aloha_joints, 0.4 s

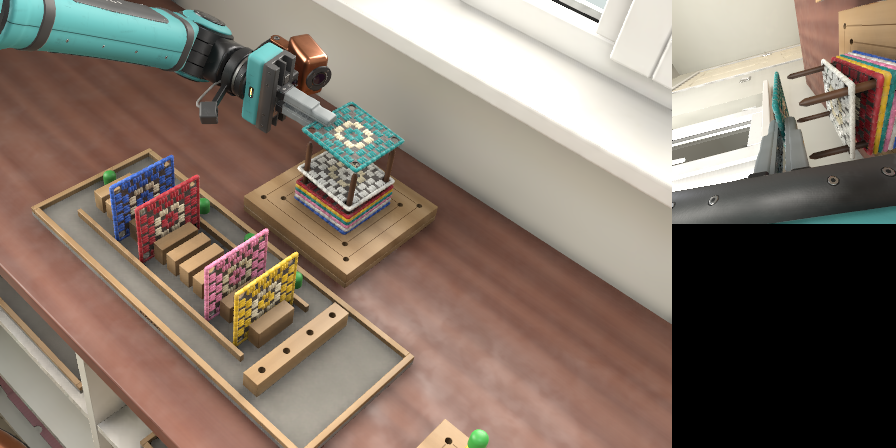R joints 2 10 111 -87 86 32, 702 -244 953, 0 -100 -9, 1 9 -100, 5. Camera -34 -667 1593, 64 33 -70, 55 -83 11
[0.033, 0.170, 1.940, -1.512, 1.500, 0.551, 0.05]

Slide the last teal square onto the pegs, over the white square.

[0.035, 0.180, 1.949, -1.516, 1.499, 0.569, 0.00]
